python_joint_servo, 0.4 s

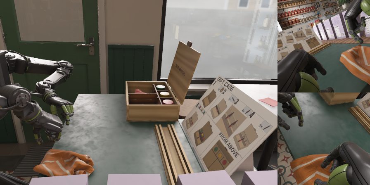R joints 92 74 -84 131 92 -65 29, 357 -199 900, -23 9 -97, 83 54 -15, 14, tips 15 26 124, 15 68 125, 6 44 74, -10 40 66, -22 39 60. L joints 69 42 -97 140 -4 -58 99, 368 -29 864, 28 -54 -80, -78 36 -51, 17, tips 15 -25 124, 15 -69 125, 6 -44 74, -10 -40 66, -21 -39 60. Torso joints 309. Base. Camera 614 -832 1347, 9 92 -38, 100 -8 4
right.servo_j([1.609, 1.287, -1.472, 2.278, 1.614, -1.142, 0.508])
right.gripper.move(0.014)
right.move_thumb(0.015, 0.026, 0.124)
right.move_index(0.015, 0.068, 0.125)
right.move_middle(0.006, 0.044, 0.074)
right.move_ring(-0.010, 0.040, 0.066)
right.move_little(-0.022, 0.039, 0.060)
left.servo_j([1.208, 0.734, -1.693, 2.450, -0.071, -1.012, 1.724])
left.gripper.move(0.017)
left.move_thumb(0.015, -0.025, 0.124)
left.move_index(0.015, -0.069, 0.125)
left.move_middle(0.006, -0.044, 0.074)
left.move_ring(-0.010, -0.040, 0.066)
left.move_little(-0.021, -0.039, 0.060)
torso.move(0.309)
base.move(0.000, 0.000, 0.000)

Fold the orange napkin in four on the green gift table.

right.servo_j([1.583, 1.370, -1.435, 2.139, 1.794, -1.056, 0.456])
right.gripper.move(0.015)
right.move_thumb(0.015, 0.026, 0.125)
right.move_index(0.015, 0.067, 0.125)
right.move_middle(0.006, 0.043, 0.074)
left.servo_j([1.015, 0.673, -1.712, 2.408, -0.376, -1.012, 1.821])
left.move_thumb(0.015, -0.024, 0.124)
torso.move(0.310)
